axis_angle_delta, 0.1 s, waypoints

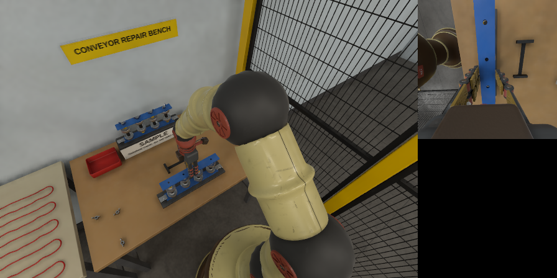R 493 117 153, 0 0 -100, 96 27 0, 39. Base. Camera 50 170 937, 59 -19 -79, -30 -95 0

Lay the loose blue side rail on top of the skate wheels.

position: 0.0 0.0 -0.4; rotation: 0.77 0.49 -0.41 0.6; gripper: 2.9
base: 0.0 0.0 0.0
